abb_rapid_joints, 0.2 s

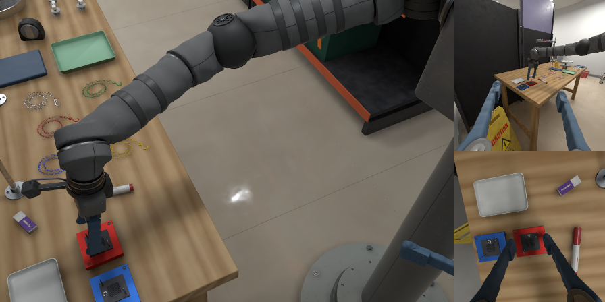R joints 69 33 -70 46 -138 88 -3, 723 -393 65, 19 -3 -98, -19 -98 0, 62. L joints -13 24 -1 140 -120 57 -63, 414 88 257, 57 -82 -8, -82 -55 -16, 124. Camera 770 135 867, -38 -51 -77, -80 60 0
T_ROB_R: MoveAbsJ [69.4,33.3,-69.9,46.2,-137.8,87.6,-3.1], vmax, fine, tool0;
T_ROB_R: g_MoveTo 62.1;
T_ROB_L: MoveAbsJ [-13.3,23.9,-0.5,140.2,-120.4,56.7,-62.6], vmax, fine, tool0;
T_ROB_L: g_MoveTo 124.0;

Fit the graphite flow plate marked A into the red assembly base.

T_ROB_R: MoveAbsJ [68.9,42.9,-69.1,66.9,-142.1,89.2,7.2], vmax, fine, tool0;
T_ROB_L: MoveAbsJ [-13.4,23.9,-0.5,140.3,-120.5,56.7,-62.5], vmax, fine, tool0;
